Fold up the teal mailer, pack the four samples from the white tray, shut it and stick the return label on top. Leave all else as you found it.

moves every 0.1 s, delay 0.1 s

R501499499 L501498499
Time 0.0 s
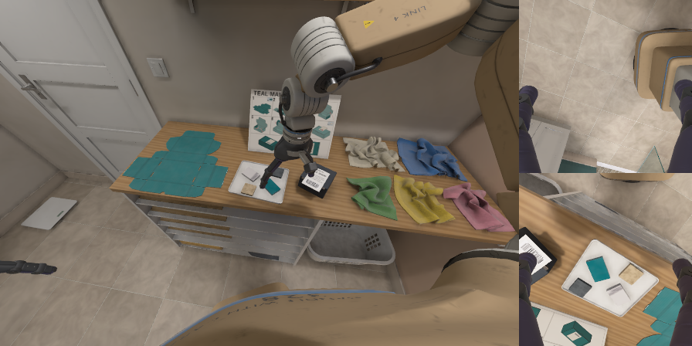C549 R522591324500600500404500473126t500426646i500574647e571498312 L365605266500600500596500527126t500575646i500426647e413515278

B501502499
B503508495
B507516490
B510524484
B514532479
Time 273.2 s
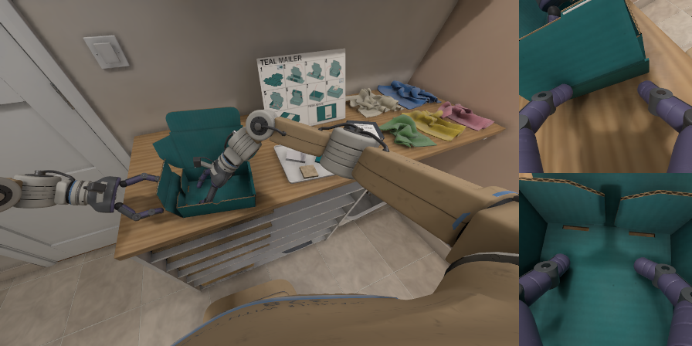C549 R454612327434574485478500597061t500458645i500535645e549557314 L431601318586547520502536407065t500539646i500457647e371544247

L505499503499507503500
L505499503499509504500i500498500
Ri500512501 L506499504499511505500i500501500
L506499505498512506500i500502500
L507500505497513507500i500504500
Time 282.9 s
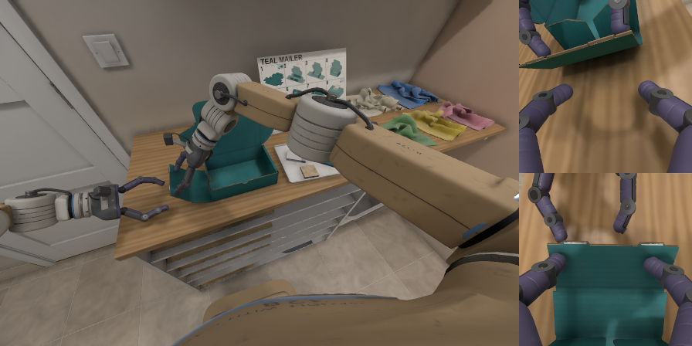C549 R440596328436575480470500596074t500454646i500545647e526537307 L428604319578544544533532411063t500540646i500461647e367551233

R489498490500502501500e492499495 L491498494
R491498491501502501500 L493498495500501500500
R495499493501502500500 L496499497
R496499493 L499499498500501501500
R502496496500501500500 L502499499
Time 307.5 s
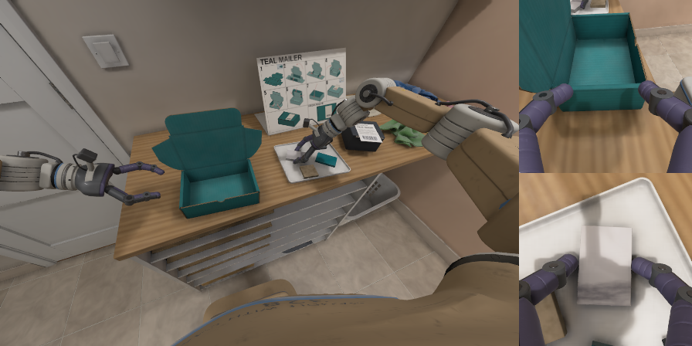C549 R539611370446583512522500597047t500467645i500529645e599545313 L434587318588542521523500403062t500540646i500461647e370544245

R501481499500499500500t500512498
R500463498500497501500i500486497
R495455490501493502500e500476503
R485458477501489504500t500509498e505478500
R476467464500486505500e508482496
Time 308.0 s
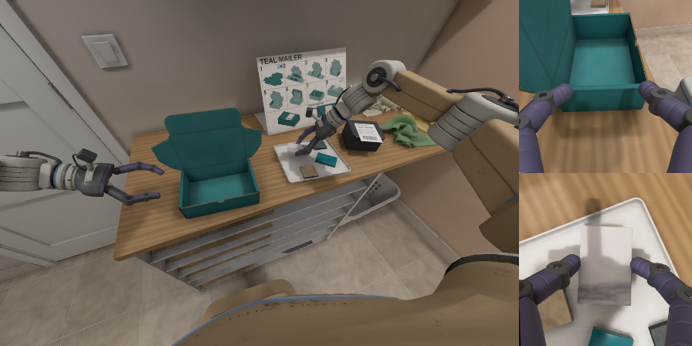C549 R537596366443582508514500599045t500469645i500531646e601537313 L433587318588542521523500403062t500540646i500461647e370544245

R469479454499485506500
R466486450499485506500
R463489448499485506500
R458491454499487504500
R451493461500489502500
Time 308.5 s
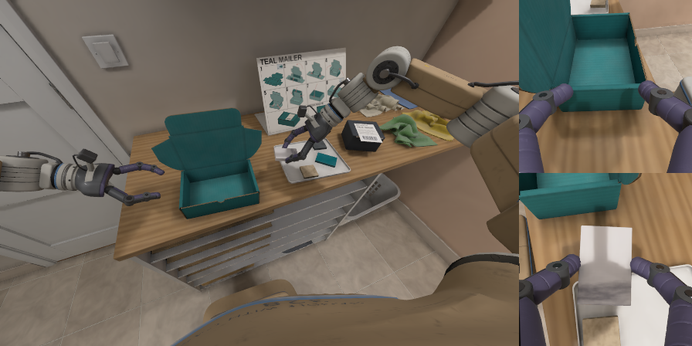C549 R521588345437577494491500600045t500469645i500531646e603538312 L434587318588542521523500403062t500540646i500461647e370544245

R444495470500492500500e463500516
R441498478500495498500e452496518
R440499484501497496500e444493516
R440499486501498496500
R439499486502498496500
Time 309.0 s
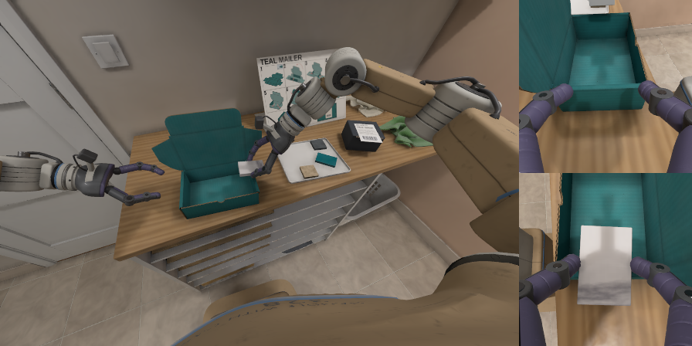C549 R491588333441580487480501598045t500469645i500531646e578536320 L434587318588542521523500403062t500540646i500461647e370544245

R440500486502498496500
R443505487502499496500
R452515489501499497500
R467516492
R485509496501500500500
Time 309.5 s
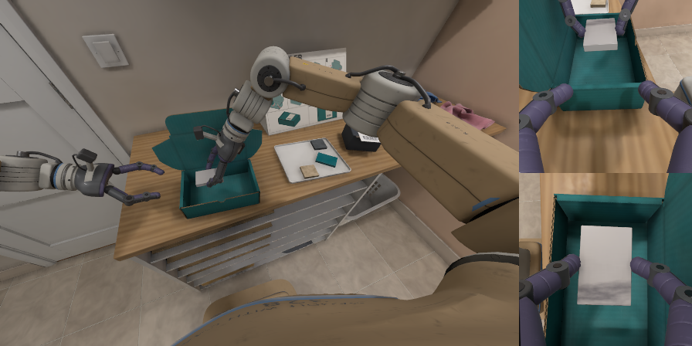C549 R461593326447584486476501597045t500469645i500531646e550534318 L434587318588542521523500403062t500540646i500461647e371543245

R499501500
hold
hold
hold
hold
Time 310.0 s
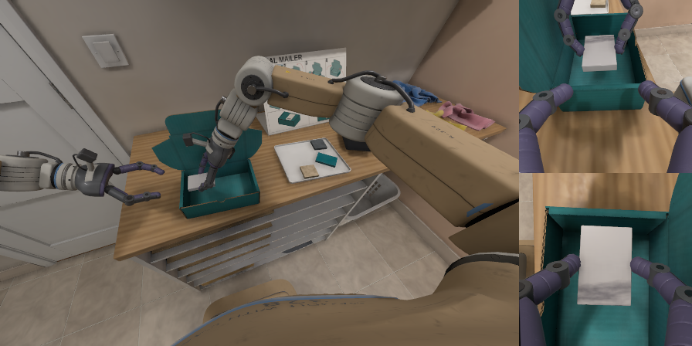C549 R460594327447584487476500597045t500469645i500531646e549534318 L434587318588542521523500403062t500540646i500461647e371543245

R503499499
hold
hold
hold
R502514499
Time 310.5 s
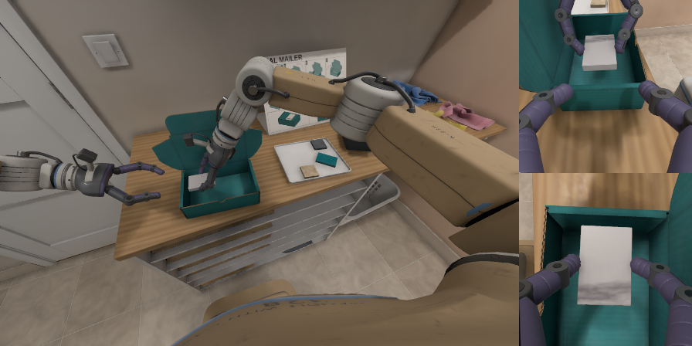C549 R461594327447584487477500597045t500469645i500531646e549535318 L434587318588542521523500403062t500540646i500461647e371543245

R502530499
R503538500
R503533500
R503524499
R502517498
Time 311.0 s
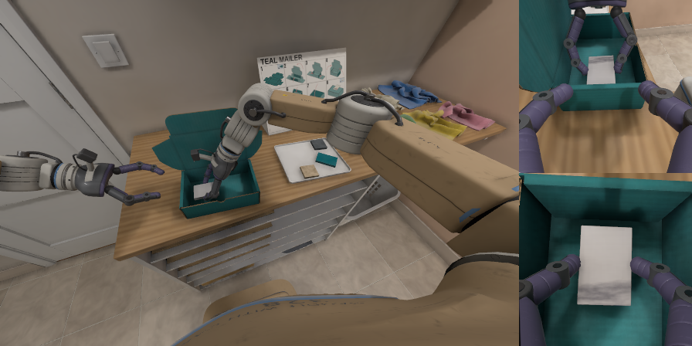C549 R461609327447584487476500597045t500469645i500531646e549544317 L434587318588542521523500403062t500540646i500461647e371543245

R501507499
R502502499
hold
hold
Rt500505500i500493499
Rt500501500i500500501
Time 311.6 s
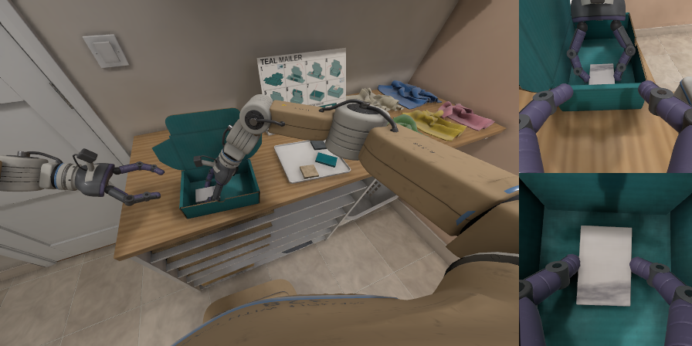C549 R461611327446583487476500597046t500468646i500531646e549546317 L434587318588542521523500403062t500540646i500461647e371544245

Rt500498500i500502500
R502503499t500496500i500504500
Rt500490500i500510500
Rt500489501i500512501
Rt500488501i500513501
Rt500489501i500513501
Ri500511501
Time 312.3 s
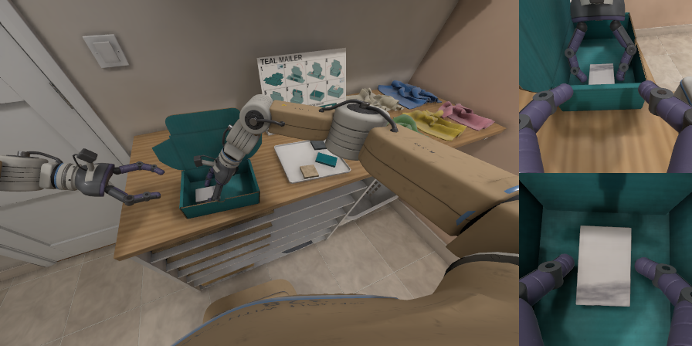C549 R461611327446583487477500597062t500460646i500538646e549546317 L434587318588542521523500403062t500540646i500461647e371544245

Rt500492500i500510501
R504496498
R506484499t500495500
R508467500t500503500i500495500
R511452500t500517498i500475496
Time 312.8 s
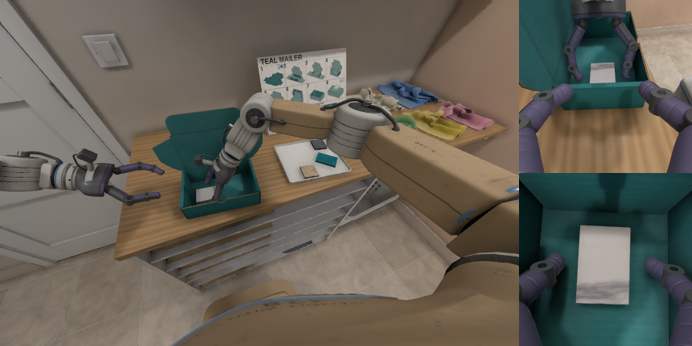C549 R463605327447584487477500597076t500453646i500546647e551543318 L434587318588542521523500403062t500540646i500461647e371543245

R523448499502496499500t500531494i500456488e517469505
R540455498505490499500t500535490i500454482e531470507
R555466501510481498500t500488502i500518503e540471506
R564477505516470498500e545469502
R566486509520462497500e542465497
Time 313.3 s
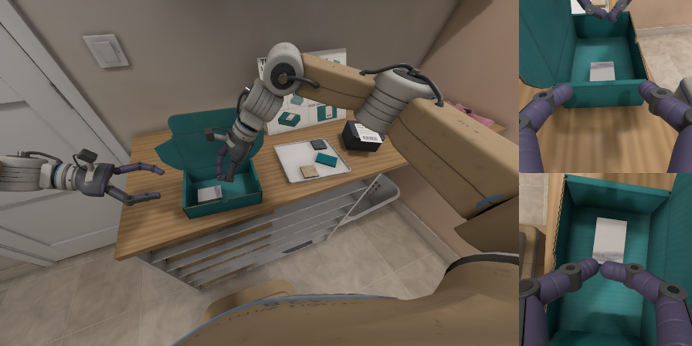C549 R480587328450586487459489591027t500474644i500516642e569528320 L434587318588542521523500403062t500540646i500461647e371544245

R566493511521460497500e540468493
R566498513520461496500
R568499515521460496500
R565502518521461497500
R563505523521460497500
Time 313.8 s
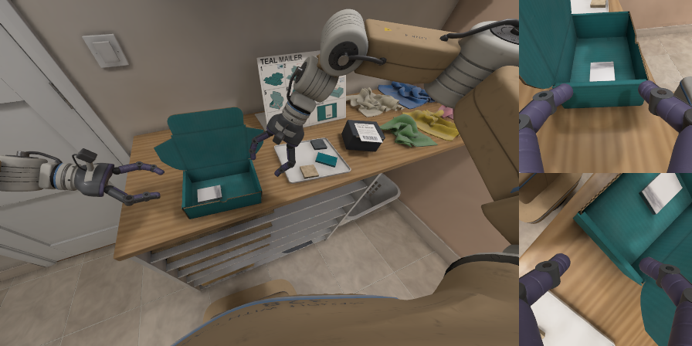C549 R514585335463592491412467534067t500458646i500541647e591517315 L434587318588542521523500403062t500540646i500461647e370543245

R560508528521461496500
R559510532522461496500e524496489
R557511533522461497500e524498488
R558511534523460497500
R557511534523461497500
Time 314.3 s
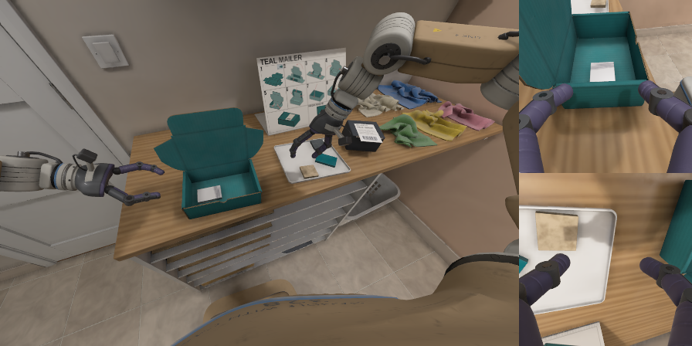C549 R544590351469595504414473457067t500458646i500541647e605517308 L434587318588542521523500403062t500540646i500461647e370544245

R557512534523461497500
R550519529520465497500
R536531520515475497500
R521532512510485498500
R508517504
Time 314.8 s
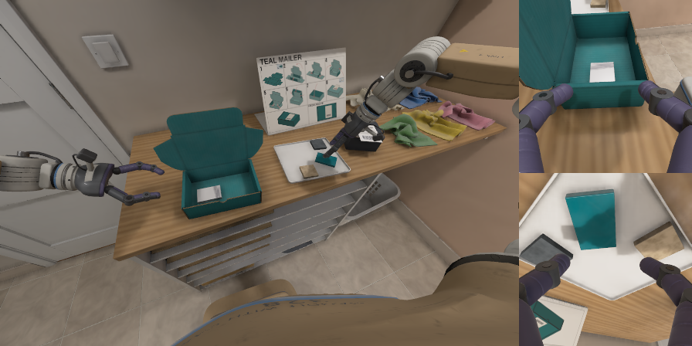C549 R568601365467593515452498412067t500458646i500541647e613523304 L433587318588542521523500403062t500540646i500461647e370543245

R501503500
hold
hold
R500499499500500500500
R500500498
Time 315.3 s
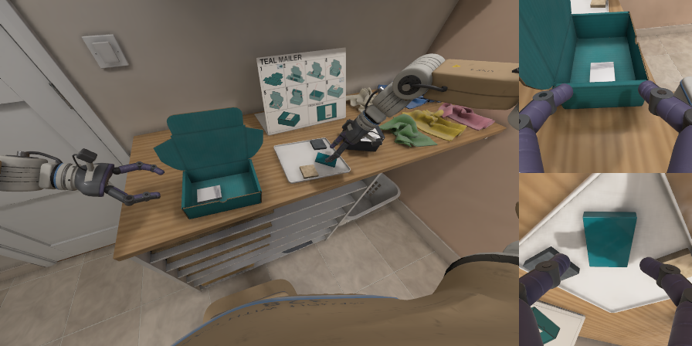C549 R569604366467593517455500411067t500458646i500541647e613524304 L433587318588542521523500403062t500540646i500461647e370543245

R498507496500498500500
R496515495500496500500
R496517496
R498514497
hold
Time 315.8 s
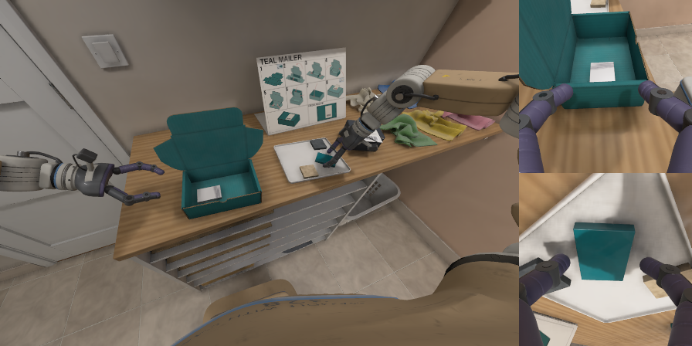C549 R567611365466593515458500409067t500458646i500541646e612527305 L433587318588542521523500403062t500540646i500461647e370543245

R500501498
hold
Rt500501500
Rt500505500i500495501
hold
Rt500505500
Rt500505500i500495500
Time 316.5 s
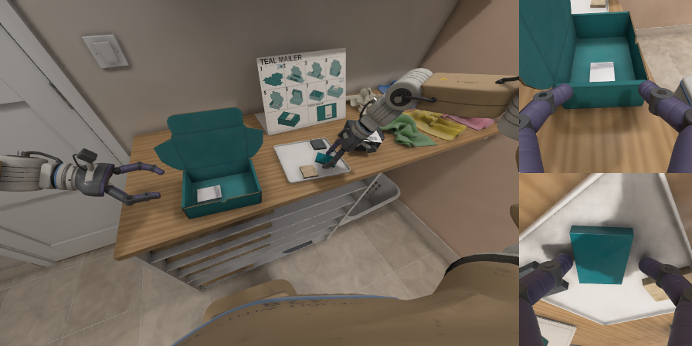C549 R567611365466593515458499409061t500462646i500540647e613527305 L433587319588542521523500403062t500540646i500461647e370544245

Rt500505500i500495500
Rt500505500
Rt500505500i500501500
Rt500505500i500501500
Rt500505500
Rt500506500
hold
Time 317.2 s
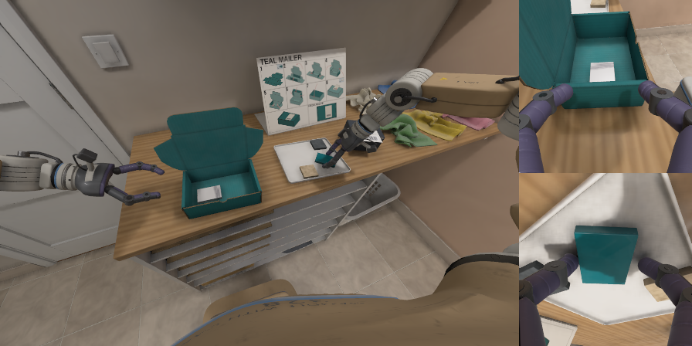C549 R567611365466593516458500409056t500467646i500539646e613527305 L433587318588542521523500403062t500540646i500461647e370544245

Rt500506499
Rt500506499
hold
Rt500505500
hold
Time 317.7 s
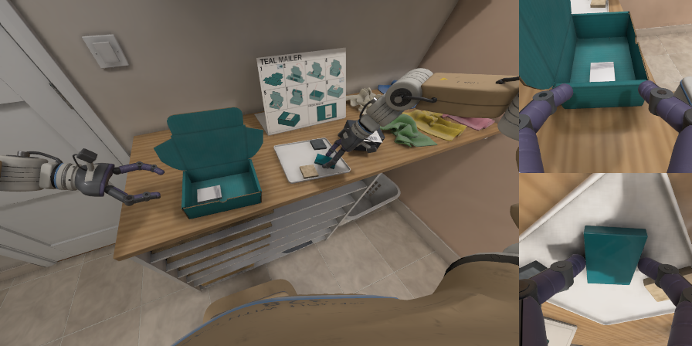C549 R567611365466593516458500409049t500474646i500539646e613527305 L433587318588542521523500403062t500540646i500461647e370544245

Rt500501500i500498500
Rt500504499i500491500
Rt500508497i500485498
Rt500509497i500484498
R501500499t500510497i500484497
R501496499t500509498i500484498
R501489499
R500473499501497500500
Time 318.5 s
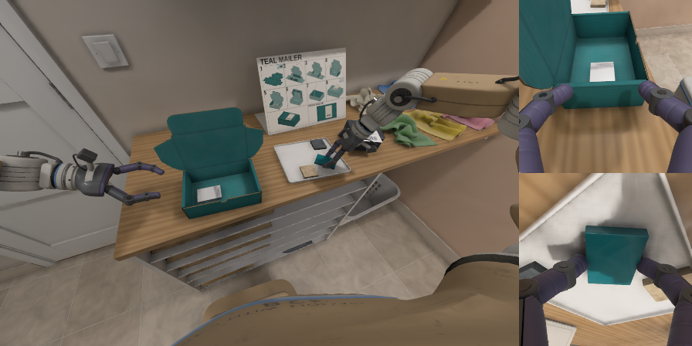C549 R567610364466593515458500409045t500475646i500537646e613526305 L433587318588542521523500403062t500540646i500461647e370543245

R498460498501493500500
R486456492500489500500
R472461485500486500500
R459473477499485500500
R451484472499485500500e482488509
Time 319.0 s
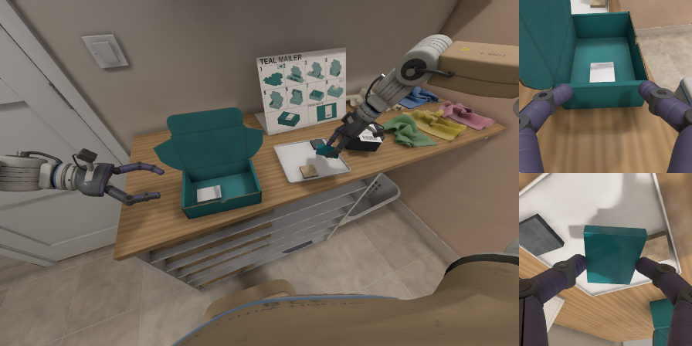C549 R560593361464593511473501404045t500475646i500536646e610518305 L433587318588542521523500403062t500540646i500461647e370543245

R448491471500486500500e479491511
R447492471500485500500e476491512
R448492471499486500500
R447492471499486500500
R447493473500487501500
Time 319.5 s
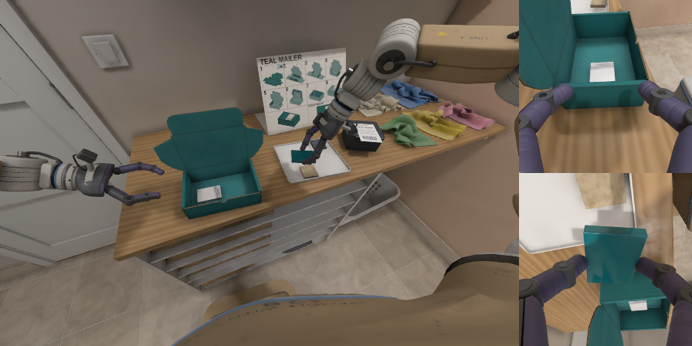C549 R533589347463593500499500400045t500475646i500536646e598513311 L434587318588542521523500403062t500540646i500461647e370544245

R445495475500487501500
R445497479500490501500
R443498483500491501500
R442500486500493500500e446499508
R443502488500494500500e444499504
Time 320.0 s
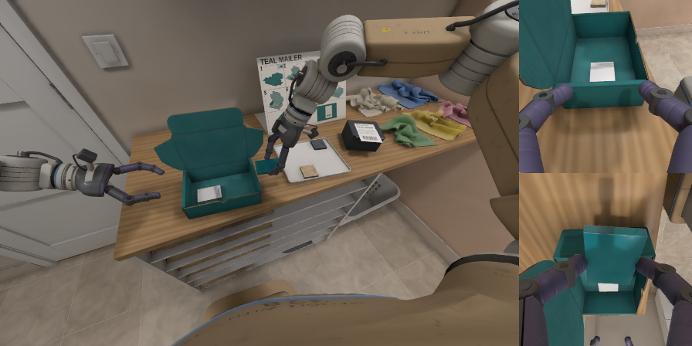C549 R504587336463593493518500402045t500475646i500536646e576512317 L434587318588542521523500403062t500540646i500461647e370543245

R450512490500496501500e450507502
R462519492500497501500
R479515495
R493505498501500501500
hold
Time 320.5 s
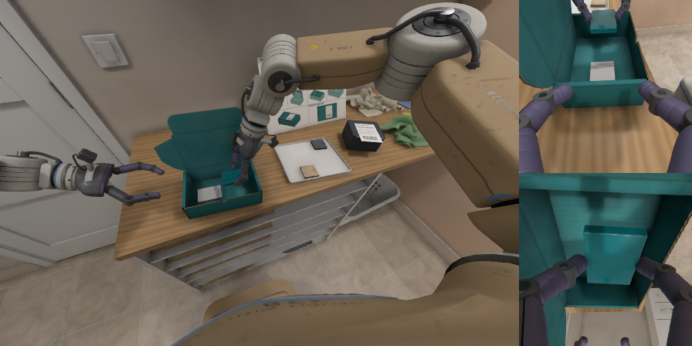C549 R484594332464593490524499403045t500475646i500536646e559515317 L434587318588542521523500403062t500540646i500461647e371543245

hold
hold
hold
R504514499
R506529498
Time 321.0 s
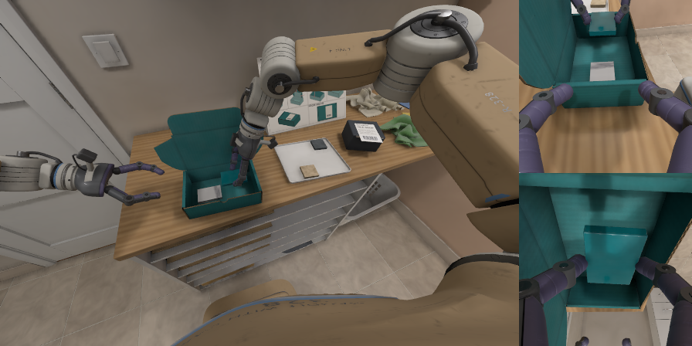C549 R484596332464593491524500403045t500475646i500536646e560516318 L434587318588542521523500403062t500540646i500461647e371543245

R507536498
R505531498
R503523498
R502516498
R502508499
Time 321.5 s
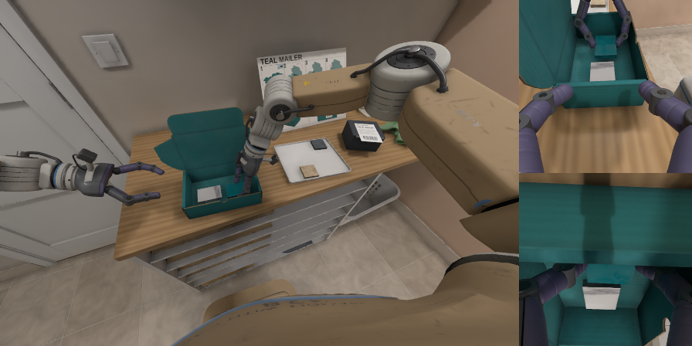C549 R485611332464593491524500403045t500475646i500536646e560526320 L434587318588542521523500403062t500540646i500461647e370543245

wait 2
Rt500507498i500489498
Rt500502500i500496500
Rt500499500i500501500
Rt500496500i500503500
Rt500494500i500505500
Rt500480500i500513500
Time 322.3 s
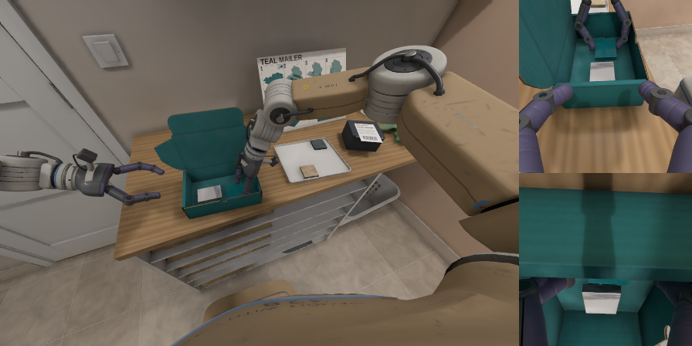C549 R485611332463593491524500403049t500473646i500538646e560526320 L434587318588542521523500403062t500540646i500461647e371544245

Rt500478499i500515500
Rt500480499i500516500
Rt500494500i500514500
Rt500500501i500514500
Rt500505500i500496500
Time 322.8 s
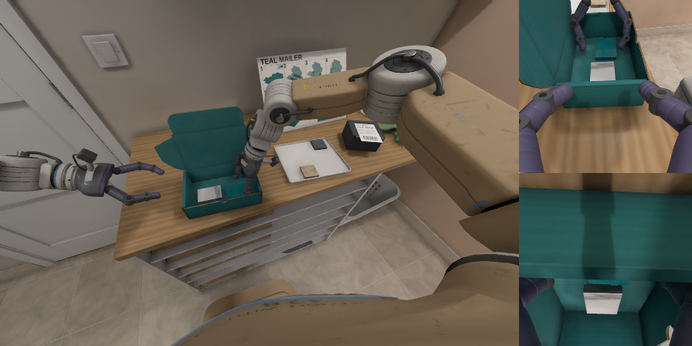C549 R485611332463593491524500403080t500452646i500548647e560526320 L434587318588542521523500403062t500540646i500461647e370543245

Rt500514499i500478498
Rt500526496i500458492
Rt500535491i500448482
R501498499t500524493i500466488
R503488499t500521495i500473492
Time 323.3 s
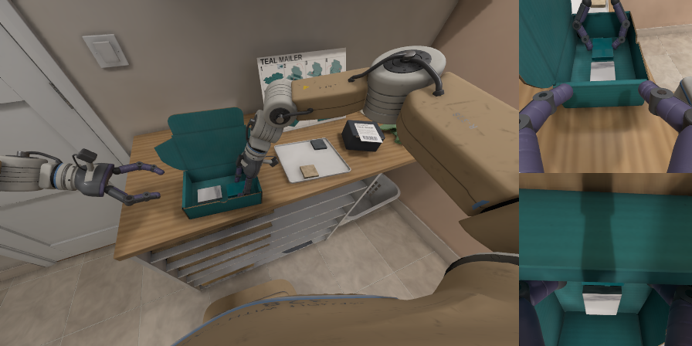C549 R485611332464593491524500403044t500467645i500528644e560526320 L434587318588542521523500403062t500540646i500461647e370544245

R506475500t500514498i500483497
R510460500t500506500i500492500
R515451500500501500500t500498501i500501501
R529453499500507500500e531472495
R544462498499516500500e546478493
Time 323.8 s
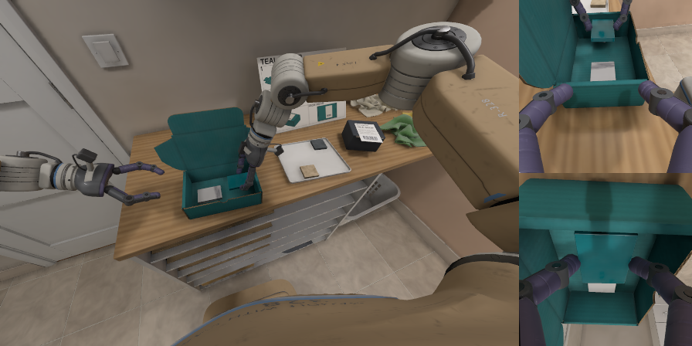C549 R490595332463593492522501402047t500467646i500530647e569515318 L434587318588542521523500403062t500540646i500461647e371543245

R555473500499529500500t500496500i500506500e556487491
R559483503499541500500t500489500i500513500e555495488
R560493508499547500500e548501487
R558503513499547499500e538504488 L501499499
R555511520499548499500t500498500e527506491
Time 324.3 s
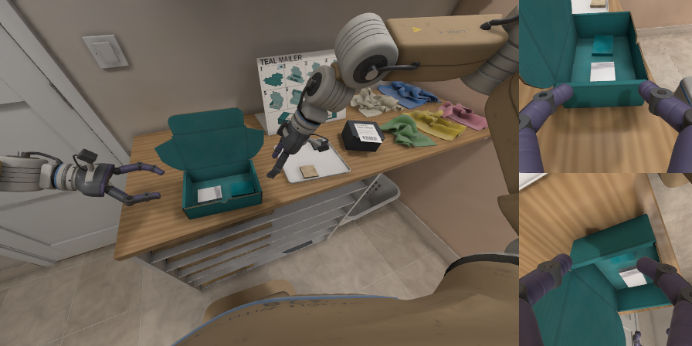C549 R518585335465592515460500408068t500457646i500541647e596512312 L434587318588542521523500403062t500540646i500461647e370544245

R552516524500548499500
R551519527500549499500
R546522526500546500500
R534531519500536500500
R522537511500525499500
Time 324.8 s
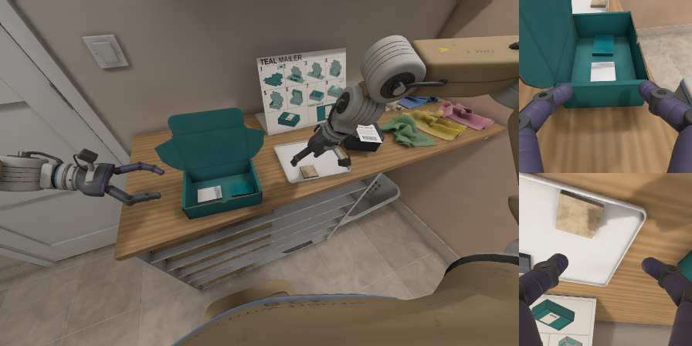C549 R544595348487593535405499468070t500456646i500543647e602518310 L434587318588542521523500403062t500540646i500461647e370544245

R510525505501513499500
R503509501
hold
R501499498
R501501498
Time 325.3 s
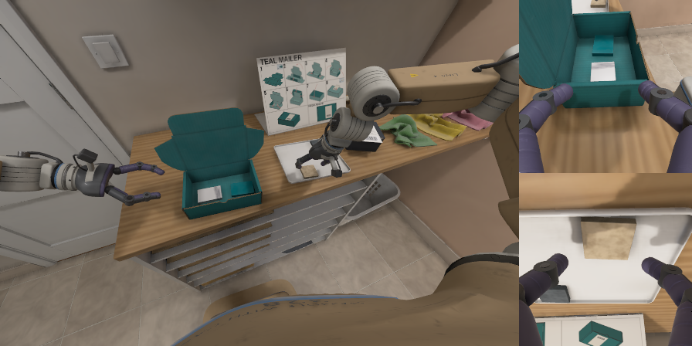C549 R548604350494593537401500484070t500456646i500543647e601522312 L434587318588542521523500403062t500540646i500461647e370544245

R500508497500497500500e498502501
R499515496500495500500
R499516497500496500500
R500514498500498500500
R500508499
